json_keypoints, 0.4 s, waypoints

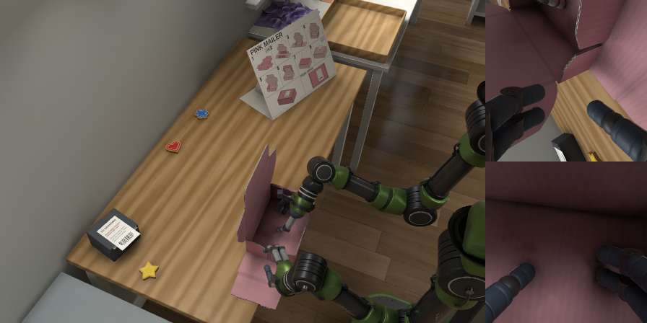R 566 -29 803, 46 9 -88, 28 -96 5, 56, tips 0 -37 145, 12 36 146, -12 35 146. L 524 187 904, 65 -57 -51, -13 57 -81, 38, tips 0 28 146, 12 -27 147, -12 -26 146. Base. Camera 290 892 2156, 27 -61 -75, -91 -41 0
{"right": {"points": [510.3, -39.8, 908.6, 555.3, 7.4, 801.0, 576.5, -65.1, 804.5], "thumb": [0.0, -37.1, 145.3], "index": [11.5, 35.9, 146.4], "middle": [-11.5, 35.3, 145.7]}, "left": {"points": [446.3, 255.1, 965.3, 520.2, 203.6, 880.9, 527.9, 170.6, 927.4], "thumb": [0.0, 27.8, 145.5], "index": [11.5, -27.2, 146.7], "middle": [-11.5, -26.5, 146.2]}, "base": [0.0, 0.0, 0.000]}

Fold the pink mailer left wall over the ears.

{"right": {"points": [509.3, -40.0, 895.7, 554.1, 7.3, 788.0, 575.3, -65.4, 791.6], "thumb": [0.0, -37.2, 145.1], "index": [11.5, 36.3, 146.4], "middle": [-11.5, 35.7, 146.1]}, "left": {"points": [412.7, 283.8, 923.2, 487.7, 225.1, 844.7, 509.7, 212.2, 896.6], "thumb": [0.0, 28.1, 144.8], "index": [11.5, -27.6, 146.4], "middle": [-11.5, -26.2, 146.2]}, "base": [0.0, -0.1, 0.000]}
